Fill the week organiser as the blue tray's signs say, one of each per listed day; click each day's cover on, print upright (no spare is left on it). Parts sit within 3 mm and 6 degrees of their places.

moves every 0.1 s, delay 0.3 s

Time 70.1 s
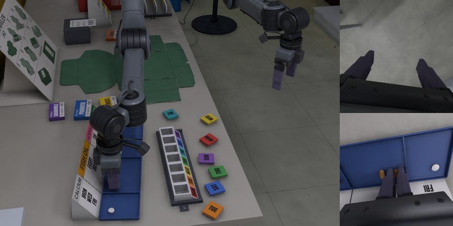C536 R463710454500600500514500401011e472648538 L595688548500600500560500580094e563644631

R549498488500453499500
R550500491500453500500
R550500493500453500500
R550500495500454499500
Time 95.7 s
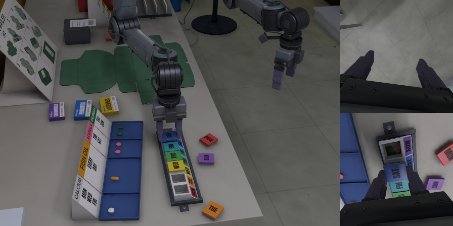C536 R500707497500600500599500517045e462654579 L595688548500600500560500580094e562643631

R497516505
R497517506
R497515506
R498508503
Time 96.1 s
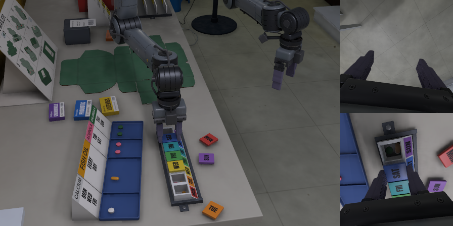C536 R500709498501600500599499517046e463653580 L595688548500600500560500580094e562643631

R499501501
R500500500
hold
hold
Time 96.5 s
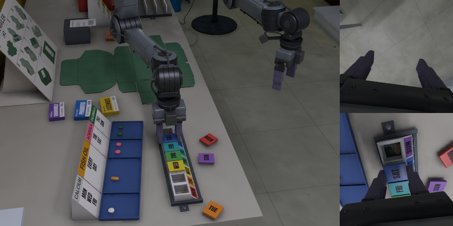C536 R500709498501600499599499517045e463654580 L595688548500600500560500580094e562644631

hold
R499500500501500501514
hold
hold
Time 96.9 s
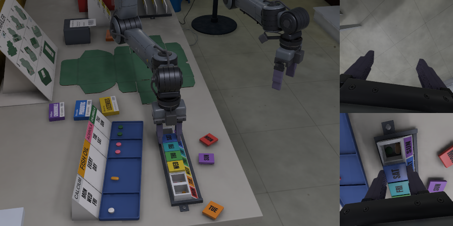C536 R500709497501600499599499517045e463654580 L595688548500600500560500580094e563643631

hold
hold
hold
R501499500
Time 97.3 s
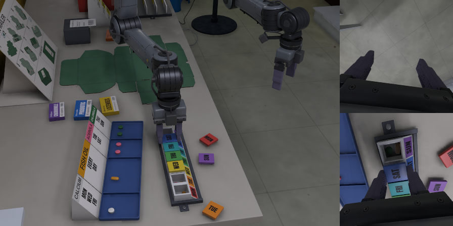C536 R500709497500600499599500517046e463654579 L595688548500600500560500580094e563643631

R505493498500501500500
R511487494500503500500
R526489485500505500500
R541495477500507500500
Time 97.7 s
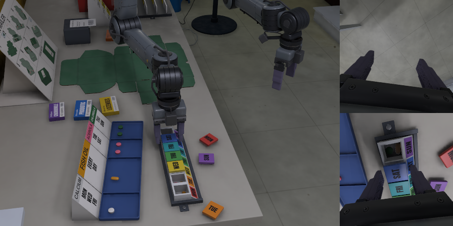C536 R500709497500600500599500517059e462654578 L595688548500600500560500580094e563643631

R550500473500509500500
R551504473500510500500
R538514480500508500500
R522522489500505499500
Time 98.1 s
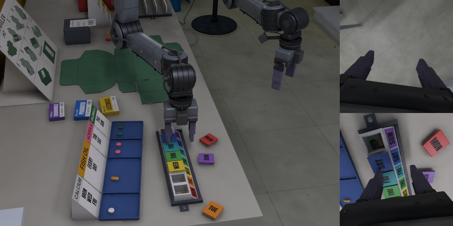C536 R514705490500600500600500508059e469654564 L595688548500600500560500580094e563643631

R508523497500503499500
R502517500
R500509500
hold
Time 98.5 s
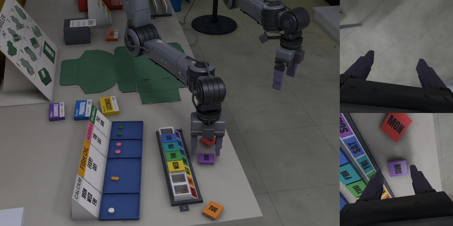C536 R528713482500600501600500496059e480653557 L595688548500600500560500580094e563643631

hold
R499500500500500500478
hold
R500500500
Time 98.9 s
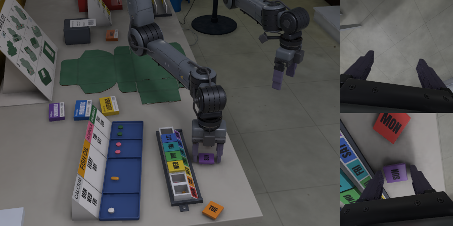C536 R528715482500600500600500496059e481653558 L595688548500600500560500580094e563643631

hold
hold
hold
R500499500
R500489500
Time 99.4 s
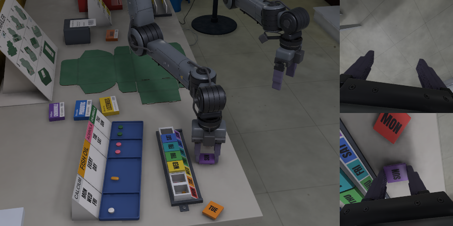C536 R528715482500600500600500496045e481653558 L595688548500600500560500580094e562643631

R499477500
R495473503500499500500
R489476509500497500500
R477485520500495500500
R465493530500493500500
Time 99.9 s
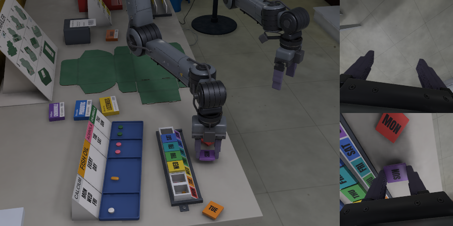C536 R528709483500600500600500497045e477653557 L595688548500600500560500580094e563643631

R458498537501492500500
R457501538501492501500
R460502534500493501500
R466503529500494500500
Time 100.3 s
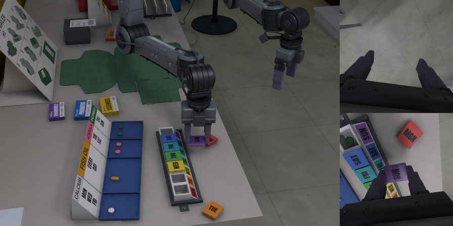C536 R516703493501600500600499505045e465654569 L595688548500600500560500580094e562643631

R478506520500496500500
R490510510
R497507502500499500500
hold
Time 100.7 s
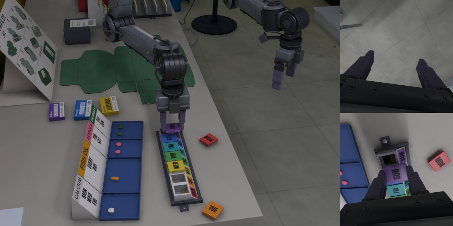C536 R500704507500600500599500515045e456652586 L595688549500600500560500580094e562643631

hold
R500502500
R500504500
R500507500
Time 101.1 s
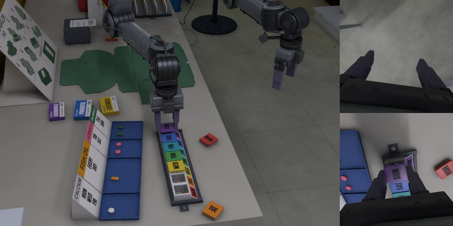C536 R498706508500600500599500517045e456652587 L595688548500600500560500580094e563643631

R500509500
R499512503
R498515505
R498516506
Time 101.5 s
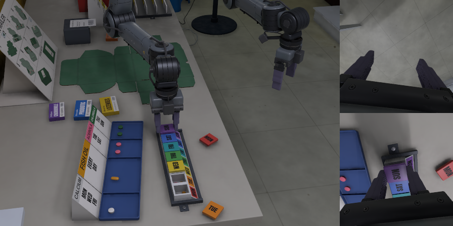C536 R498708508500600500599500517045e457652588 L595688548500600500560500580094e563643631

R498513505
R499507503
R500501500
R500500500
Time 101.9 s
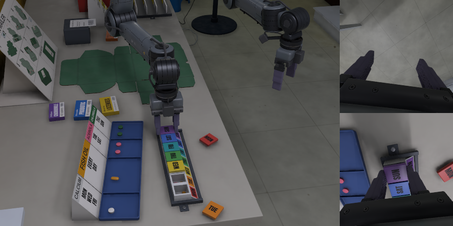C536 R498709508501600499599499517045e458651589 L595688548500600500560500580094e562643631

hold
hold
hold
R500500500501500501514
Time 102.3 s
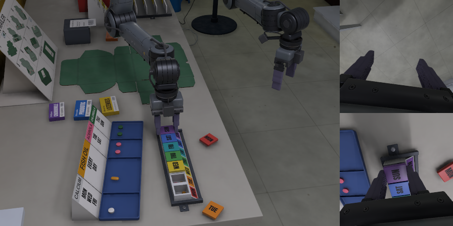C536 R498709508501600499599499517045e458652589 L595688548500600500560500580094e563644631

hold
hold
hold
hold
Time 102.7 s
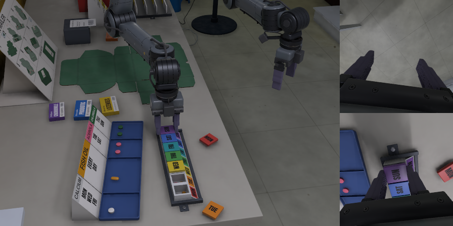C536 R498709508500600499599500517045e457652588 L595688548500600500560500580094e563643631

hold
R501498500
R506492500500497500500
R514487498500493500500
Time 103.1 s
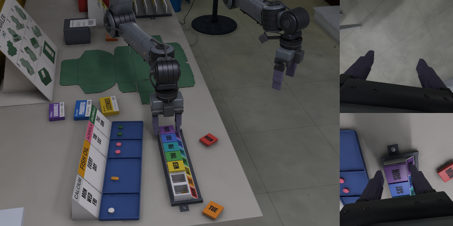C536 R498709508500600500599500517059e457652588 L595688548500600500560500580094e563643631

R532490496500486500500
R549496494500479500500
R559501494500475500500
R558505494500474499500
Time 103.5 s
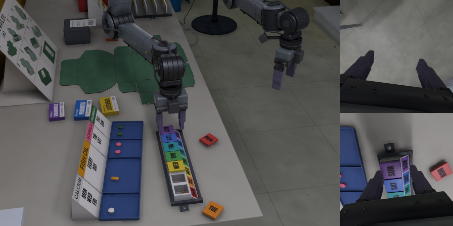C536 R505705507500600500596500528059e457653583 L595688548500600500560500580094e562643631

R542514496500479499500
R525523498500485500500
R510522500500492500500
R502516501
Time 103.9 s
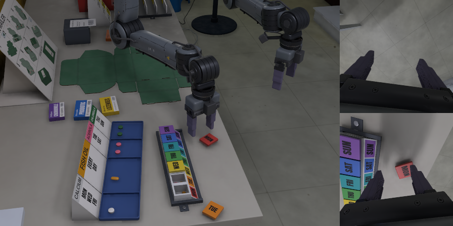C536 R529708505500600500580500560059e467654571 L595688548500600500560500580094e563643631

R500509501
hold
hold
hold
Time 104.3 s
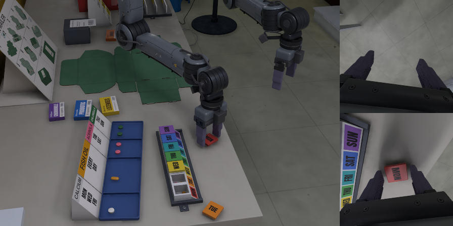C536 R531715505500600500575500566059e469654571 L595688548500600500560500580094e563643631

R499500500501500500478
hold
hold
hold
hold
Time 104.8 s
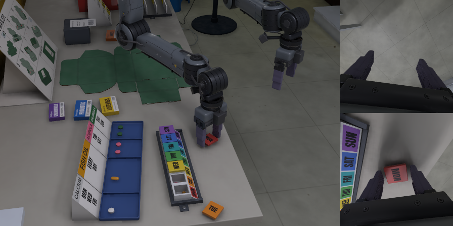C536 R531715505500600500575500566059e470654571 L595688548500600500560500580094e562643631

hold
R500498500499501500500
R500488500500505500500
R499479498500513500500
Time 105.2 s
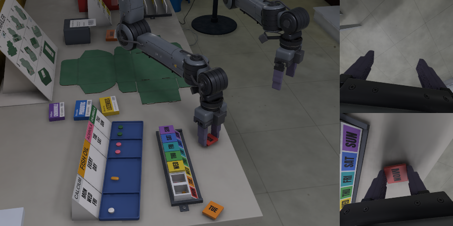C536 R531715505500600500575500566045e470654571 L595688548500600500560500580094e562643631

R498475492500527500500
R495477487500539500490
R493484480500544500500
R491491476500545500500
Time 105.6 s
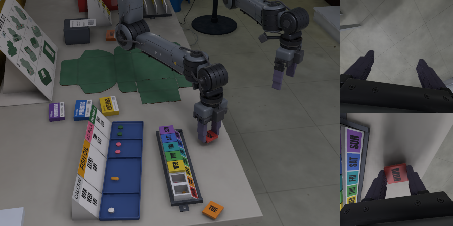C536 R531709504500600500584500554045e469654569 L595688548500600500560500580094e562643631

R490496473500545500500
R490499473500544500500
R490500473500544501500
R490500473500545501500
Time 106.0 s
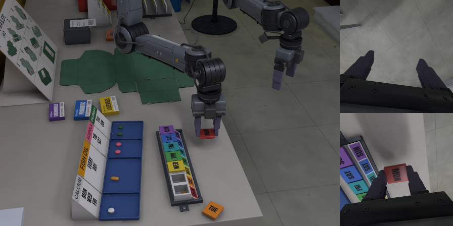C536 R527703495500600500599500489045e470654561 L595688548500600500560500580094e562643631

R489500473499545500500
R489500473500545500500
R490500473500545500500
R490499473500545500500
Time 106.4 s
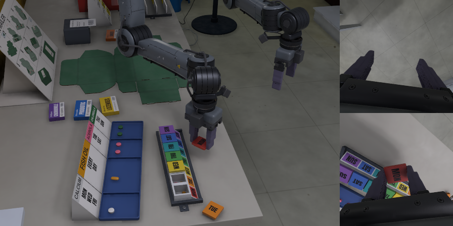C536 R522703482500600500563500422045e474652552 L595688548500600500560500580094e562643631

R490500474500544500500
R489500473500544501500
R490500473500545501500
R490499473499545501500
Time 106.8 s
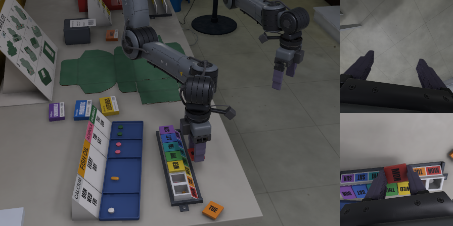C536 R518703471501600500507500400045e479649543 L595688548500600500560500580094e563643631

R490499473499544500500e518488481
R489500473500544500500e519486481
R489502473500545500500e520484481
R491502474500543501500e520482481
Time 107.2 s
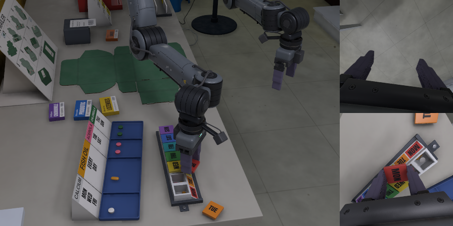C536 R514703459500600500441500419045e487644533 L595688548500600500560500580094e563644631

R494506482500532501500
R496509489499519500500
R498507496499509500500
hold
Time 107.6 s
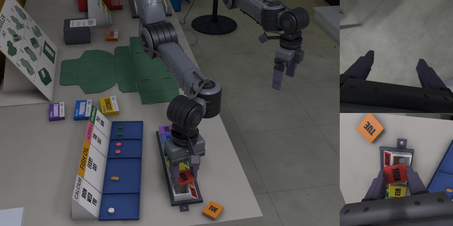C536 R509704448500600501404500471045e496636525 L595688548500600500560500580094e563643631

hold
R500502501
R499505501
R499507501
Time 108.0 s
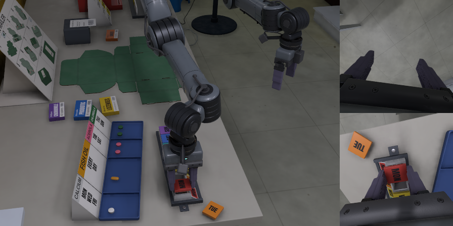C536 R509706446500600500401500484045e498635525 L595688548500600500560500580094e563643631

R500509501
R500514504
R498518507
R498519508
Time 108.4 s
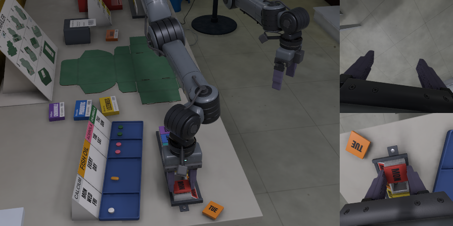C536 R508708446500600500401500483045e498635525 L595688548500600500560500580094e562643631

R498518508
R499509505
R500501501
R500500500
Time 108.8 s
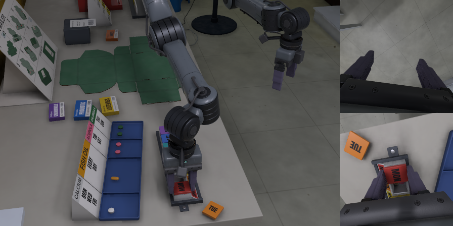C536 R508709446500600499401500484045e499636526 L595688548500600500560500580094e562643631

hold
hold
hold
R500499500501500500514
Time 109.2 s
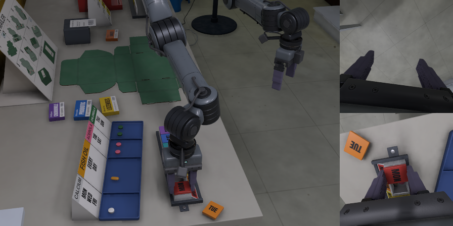C536 R508709446500600499401500483045e499636526 L595688548500600500560500580094e563644631

hold
hold
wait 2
R500500500
R500499501
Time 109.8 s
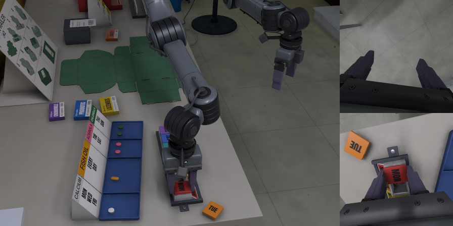C536 R508709446500600499401500483056e499635525 L595688548500600500560500580094e563643631

R501492500500498500500
R504486497500494500500
R515486490500483500500
R526489483500471500500
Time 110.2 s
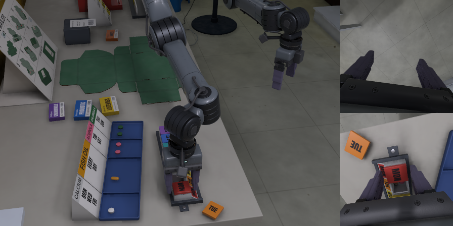C536 R509707446500600500402500482059e498635525 L595688549500600500560500580094e563643631

R534491477500464500500
R536494476500462500500e510478480
R532496479500466500500
R524497484500474500500
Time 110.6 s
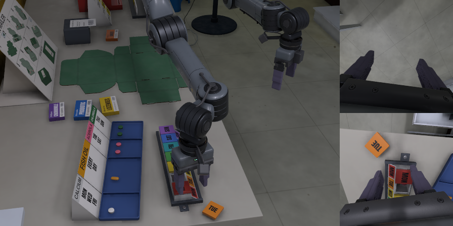C536 R519702439500600500416500446059e501630519 L595688549500600500560500580094e563643631

R514498492500486499500
R504500497499495499500
R500502501
hold
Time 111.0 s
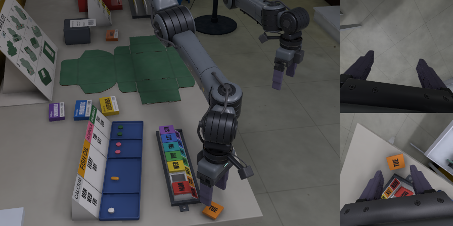C536 R529701432500600501443500418059e504621512 L595688548500600500560500580094e563643631

hold
R500505499e500505500 L500505500e500506500
R500514500e500513500 L500514500e500514500
R499520501e500519500 L500520501e500520500
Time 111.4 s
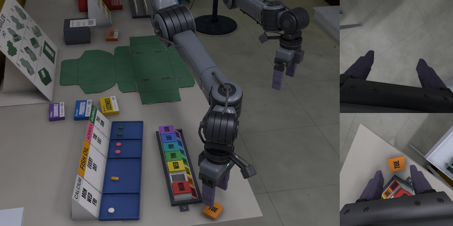C536 R529701432500600500443500418059e504621512 L595688548500600500560500580094e563643631

R500520500e500521500 L500520500e500521500
R500516499e500519500 L500516500e500518500
R500509500e499511500 L500509500e500510500
hold
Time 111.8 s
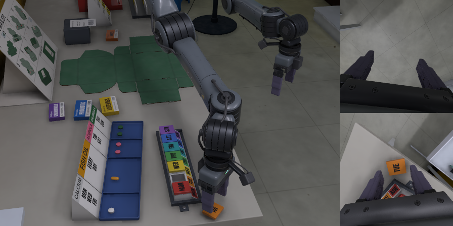C536 R529709433500600500443500418059e504628512 L595696549500600500560500580094e562651631

hold
hold
R500500500
hold
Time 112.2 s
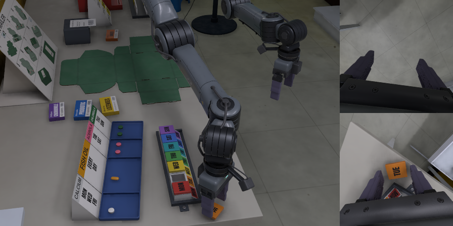C536 R529711433500600500443500418059e504631513 L595698548500600500560500580094e562653631

R500506500
R500514500
R500513500
hold
hold
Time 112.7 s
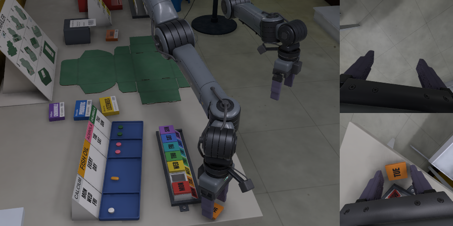C536 R529714433500600500443500418059e504630512 L595698549500600500560500580094e562653631

hold
R500501500500500500478
hold
hold
hold
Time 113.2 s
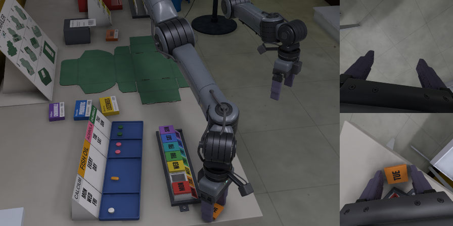C536 R529715433500600500443500418059e504629511 L595698549500600500560500580094e562653631

hold
hold
R499499500
R499489500
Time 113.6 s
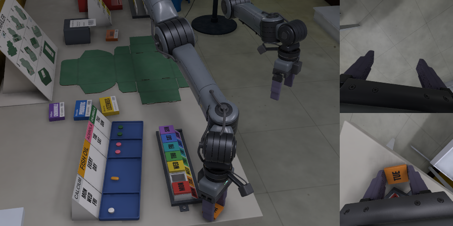C536 R529715432500600500443500418045e504629511 L595698549500600500560500580094e562653631

R500476500
R498473503500488500500
R493478508501472500500
R488486514501460500500
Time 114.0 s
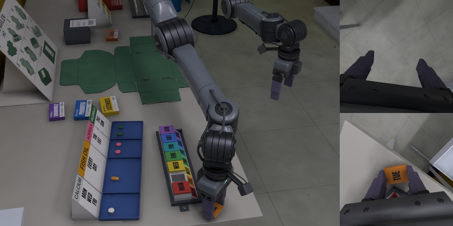C536 R529712432500600500443500418045e504631513 L595698549500600500560500580094e562653631

R484493517500453500500
R482498519500451500500
R482500520501451500500
R482500519500451500500
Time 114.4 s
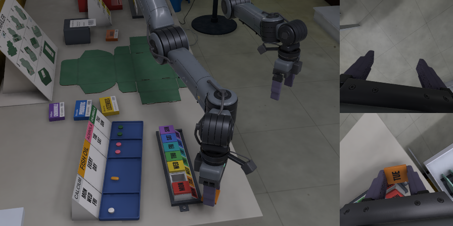C536 R526703436500600500486500401045e495643520 L595698548500600500560500580094e562653631

R482500518500451500500
R483501519500451500500
R483501519500451500500
R483502519500451500500
